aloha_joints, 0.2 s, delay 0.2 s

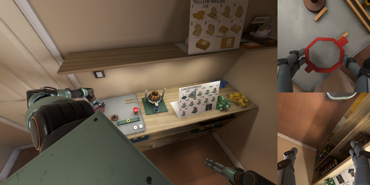R joints -8 10 119 9 -96 -85, 420 -269 1036, 25 0 -97, 0 100 0, 126, tips 0 -75 146, 12 74 147, -12 74 147. L joints -35 67 66 93 -51 -26, 220 652 931, 3 -10 -99, -99 -14 -1, 89, tips 0 55 146, 12 -51 147, -12 -51 147. Torso joints 945. Base. Head 41 48. Camera 110 55 1705, 50 44 -74, 66 -75 0
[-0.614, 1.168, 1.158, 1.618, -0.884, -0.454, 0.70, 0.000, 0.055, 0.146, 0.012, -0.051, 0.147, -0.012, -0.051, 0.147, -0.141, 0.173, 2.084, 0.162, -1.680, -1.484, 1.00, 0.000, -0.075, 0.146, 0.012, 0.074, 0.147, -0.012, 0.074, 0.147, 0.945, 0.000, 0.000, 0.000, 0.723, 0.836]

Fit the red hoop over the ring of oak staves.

[-0.473, 1.154, 1.354, 1.371, -1.018, -0.218, 0.59, 0.000, 0.041, 0.146, 0.012, -0.040, 0.147, -0.012, -0.039, 0.147, -0.141, 0.172, 2.086, 0.161, -1.680, -1.484, 1.00, 0.000, -0.075, 0.146, 0.012, 0.074, 0.147, -0.012, 0.074, 0.147, 0.945, 0.000, 0.000, 0.000, 0.721, 0.837]
